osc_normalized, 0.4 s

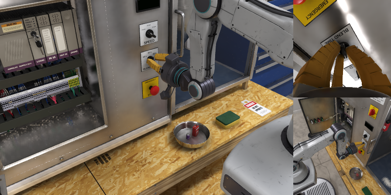R 650 21 959, 100 3 0, -3 95 30, 13. Camera -104 539 1390, 71 -45 -54, -56 -83 -3

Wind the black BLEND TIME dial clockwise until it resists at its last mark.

[0.001, -0.003, -0.002, 0.013, 0.000, 0.000, 0.27]
